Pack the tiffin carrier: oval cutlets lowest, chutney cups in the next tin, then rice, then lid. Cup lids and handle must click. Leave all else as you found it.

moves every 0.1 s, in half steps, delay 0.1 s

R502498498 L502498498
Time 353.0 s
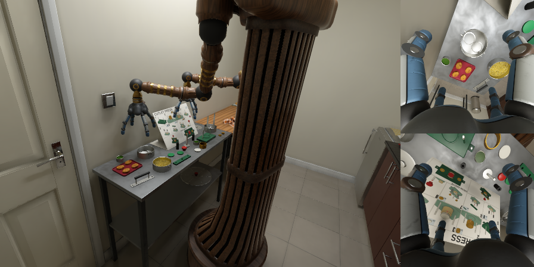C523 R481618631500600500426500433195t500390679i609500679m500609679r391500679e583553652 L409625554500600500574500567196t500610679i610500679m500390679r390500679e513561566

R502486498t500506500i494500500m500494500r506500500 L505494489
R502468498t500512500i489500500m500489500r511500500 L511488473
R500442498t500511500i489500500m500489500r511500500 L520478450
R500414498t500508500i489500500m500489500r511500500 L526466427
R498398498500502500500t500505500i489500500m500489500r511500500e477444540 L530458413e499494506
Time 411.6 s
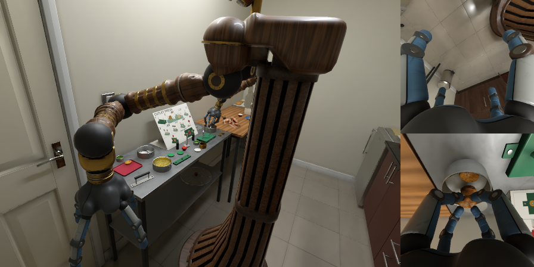C523 R535662695469593520406472481032t500474679i526500678m500526678r474500678e618531627 L446618351500600500532500595196t500610679i610500679m500390679r390500679e424557451

hold
hold
R502496498
hold
Rr502500500
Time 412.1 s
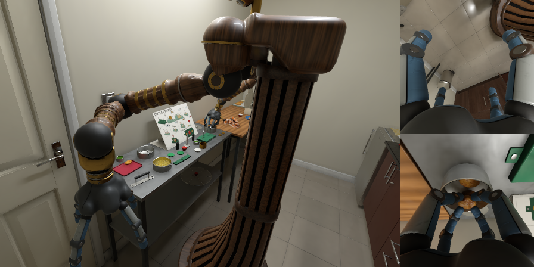C523 R535665695469593520406472481032t500474679i526500678m500526678r474500678e617534627 L446619351500600500532500595196t500610679i610500679m500390679r390500679e424558452

Rt500500499i501500500m500499500r501500500
Rt500498500i503500500m500502500r498500500
Rt500496501i504500501m500504501r496500501
hold
Rt500498500
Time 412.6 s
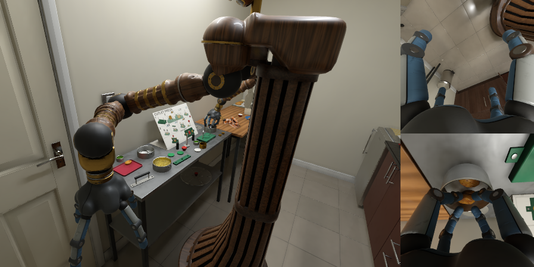C523 R535666695469593520406472481039t500471679i529500679m500529679r471500679e617534627 L446619351500600500532500595196t500610679i610500679m500390679r390500679e424558452

Ri501500500m500501500r499500500
hold
hold
hold
R500478498
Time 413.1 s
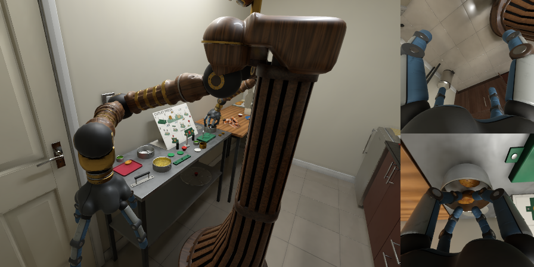C523 R535666695469593520406472481040t500470679i530500679m500530679r470500679e617534627 L446619351500600500532500595196t500610679i610500679m500390679r390500679e424558452

R500456498
R502426498e510446501
R501406494e506418503
R499392494e500404502 Le502494504
R495392489e496402500
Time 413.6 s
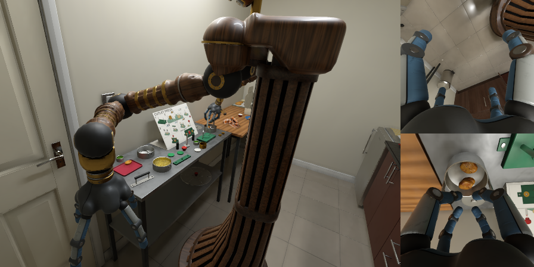C523 R535648695469593521406472481040t500470679i530500679m500530679r470500679e620522627 L446618351500600500532500595196t500610679i610500679m500390679r390500679e424558451

R485404470498498498500e494412495
R475414451496498496500e486418496
R464444429496498496500e476432501
R453472414496498496500e469450507
R448494406496498496500e464470512
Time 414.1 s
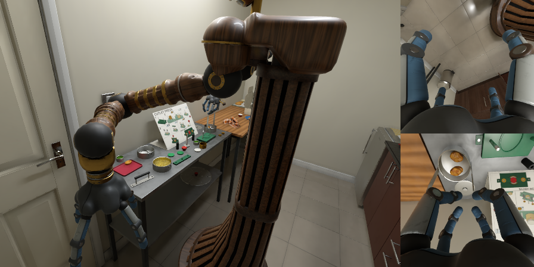C523 R526626680472594519405476481040t500470679i530500679m500530679r470500679e616493626 L446619351500600500532500595196t500610679i610500679m500390679r390500679e424557452

R450508406496498496500e464488516
R448514408496498496500e464504520
R446514409496498496500e463514522
R442512411496498496500e463522524
R439512413496498496500e455530527
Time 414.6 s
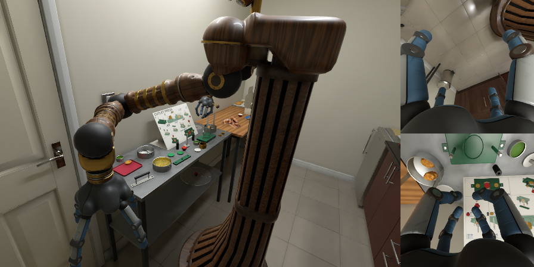C523 R513630658476596516404479480040t500470679i530500679m500530679r470500679e608493629 L446619351500600500532500595196t500610679i610500679m500390679r390500679e424557452

R438514412496498496500e450534529
R435514414496498496500e442538530
R435514416e434538529
R435514418498498496500
R435514418496498496500
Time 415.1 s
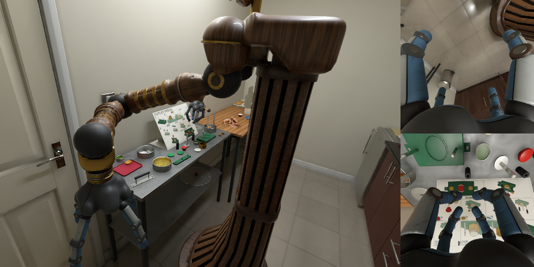C523 R495634634479597514404482479040t500470679i530500679m500530679r470500679e594502637 L446619351500600500532500595196t500610679i610500679m500390679r390500679e424557452

R433512416496498496500
R433512418498498496500e407542520
R435514418498498496500e402540515
R435514418496498496500e398542509
R433512418496498496500e397540504
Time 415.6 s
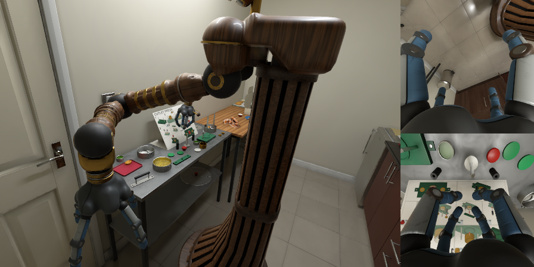C523 R476638612484598511403486478040t500470679i530500679m500530679r470500679e571514642 L446619351500600500532500595196t500610679i610500679m500390679r390500679e424557452

R435512418496500496500e396538498
R435514418498498496500e392538492
R435514418498498496500e393538486
R433512418496498498500e396540478
R433512418496498498500e398540472
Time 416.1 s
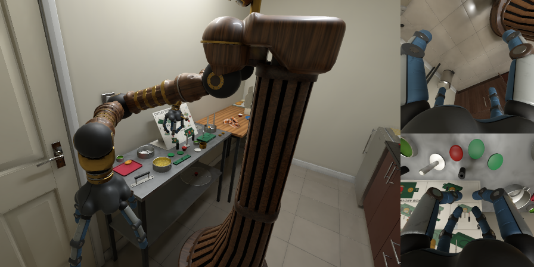C523 R456643587488599508403490477040t500470679i530500679m500530679r470500679e537526640 L446619351500600500532500595196t500610679i610500679m500390679r390500679e424557452

R435514418498498496500e399536468
R433514420498498496500e398538460
R430512422496498498500e402534455
R430512422496500498500e407530451
R430512424498500498500e410532445
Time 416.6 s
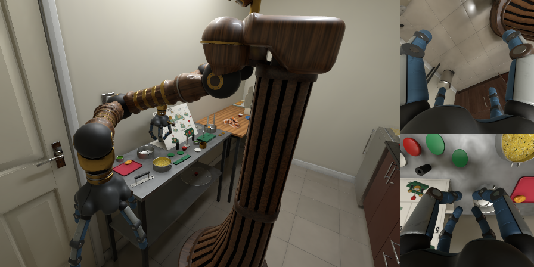C523 R438647567492600505403494476040t500470679i530500679m500530679r470500679e514534631 L446619351500600500532500595196t500610679i610500679m500390679r390500679e424557452

R430514426498498498500e414530442
R426514427496498498500e418528438
R426512429496498498500e419524432
R425512431496498498500
R423512431496498498500
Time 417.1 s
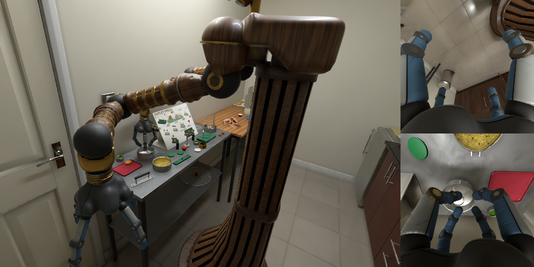C523 R417651546497600503403497475040t500470679i530500679m500530679r470500679e491541615 L446619351500600500532500595196t500610679i610500679m500390679r390500679e424557451

R423512435498498498500
R430512440498498498500e440520423
R439510449e450512430
R458506465498500502500
R478502481
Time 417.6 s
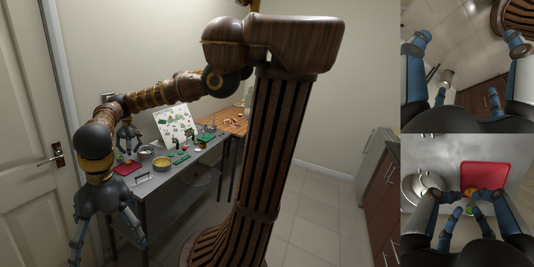C523 R397655529501600500403501474040t500470679i530500679m500530679r470500679e472547592 L446619351500600500532500595196t500610679i610500679m500390679r390500679e424557451

R493500495500500502500
R500498500
hold
hold
hold
hold
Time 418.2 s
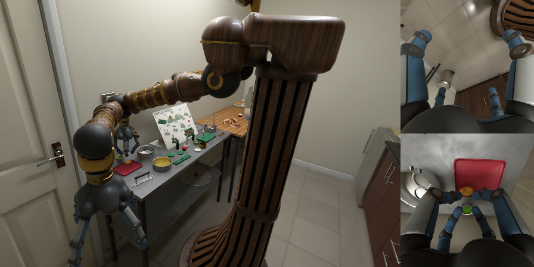C523 R396655528500600500403500474040t500470679i530500679m500530679r470500679e471548590 L446619351500600500532500595196t500610679i610500679m500390679r390500679e424557451

R504498502
hold
R504498502
hold
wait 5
R504510502500498500500t500498500i502500500m500502500r499500500
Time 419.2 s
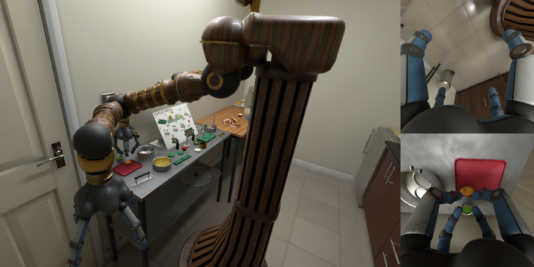C523 R396655528500600500403500474040t500470679i530500679m500530679r470500679e471548591 L446619351500600500532500595196t500610679i610500679m500390679r390500679e424557451

R504524502
R504542500498496500500
R504554500498496500500r499500500e496528479
R504550500500496500500e495526477
R502536500
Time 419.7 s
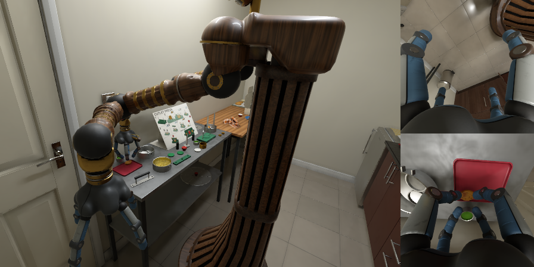C523 R396664528501600499404500471044t500468679i532500679m500532679r469500679e472553588 L446619351500600500532500595196t500610679i610500679m500390679r390500679e424557451

R504526500
R504516500
R506508499
R511502495
R515502494
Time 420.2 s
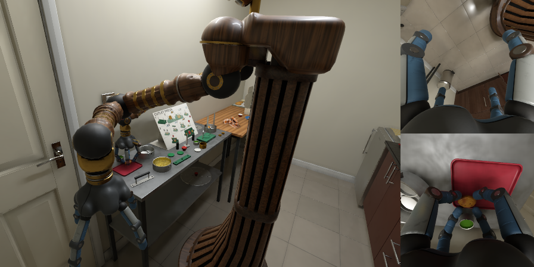C523 R396671528501600500405500470044t500468679i532500679m500532679r468500679e472557586 L446619351500600500532500595196t500610679i610500679m500390679r390500679e424557451

R515504494
R513506495
R510508497
R506506499
hold
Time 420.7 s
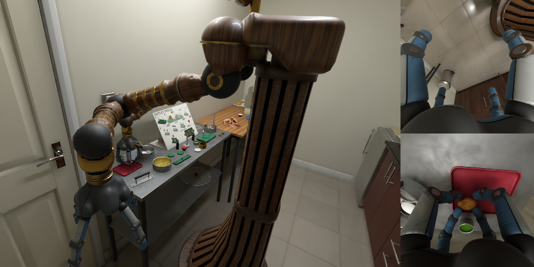C523 R399673526500600500405500470044t500468679i532500679m500532679r468500679e473558586 L446619351500600500532500595196t500610679i610500679m500390679r390500679e424557451

hold
Rt500502500i497500500m500497500r503500500
Rt500504500i495500500m500495500r505500500
Rt500504500i495500500m500495500r505500500
Rt500501500i498500499m500498499r502500499
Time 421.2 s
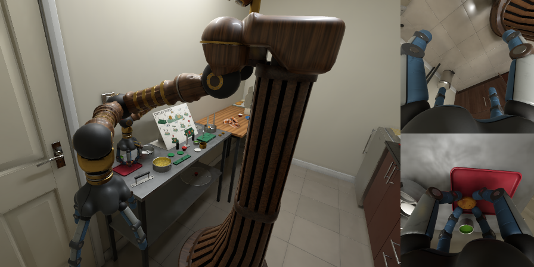C523 R399673526500600500405500470039t500471679i529500679m500529679r471500679e473558586 L446619351500600500532500595196t500610679i610500679m500390679r390500679e424557451

Rt500502499i497500498m500496498r504500498
Ri497500499
Rr503500499
hold
hold
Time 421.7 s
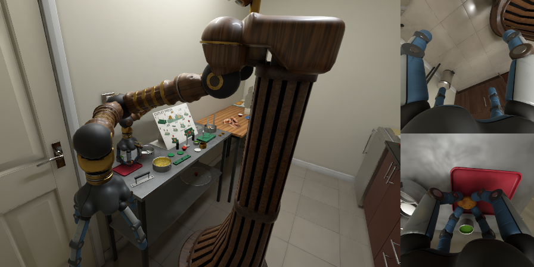C523 R399673526500600500405500470036t500472678i526500678m500527678r473500678e473558586 L446619351500600500532500595196t500610679i610500679m500390679r390500679e424557451

R502488500
R502476502
R502460502e495476507
R504450500e493470509
R504458500
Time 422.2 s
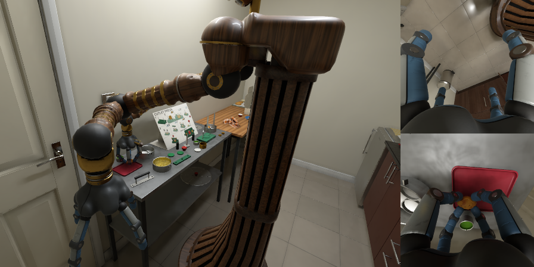C523 R399668526500600500405500470035t500472678i526500678m500527678r473500678e472555588 L446619351500600500532500595196t500610679i610500679m500390679r390500679e424557451

R504472500
R502486500
hold
hold
hold
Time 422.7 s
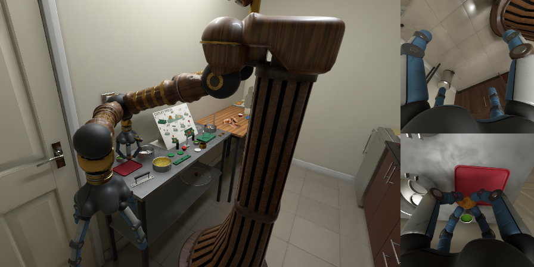C523 R399662526500600500405500470035t500472678i526500678m500527678r473500678e472552590 L446619351500600500532500595196t500610679i610500679m500390679r390500679e424557451

R507482505
R517466512
R540464535500502500500e525478545
R568474554e547480568
R581480566e558482575
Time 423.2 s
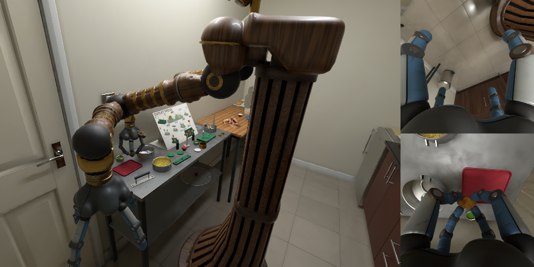C523 R405656531500600500404500471035t500472678i526500678m500527678r474500678e475548596 L446619351500600500532500595196t500610679i610500679m500390679r390500679e424557451

R585482568500502500500e560480571
R583484568e565482568
R581484570500502498500e569484564
R579484569e574486561
R578484571500502498500e574478557
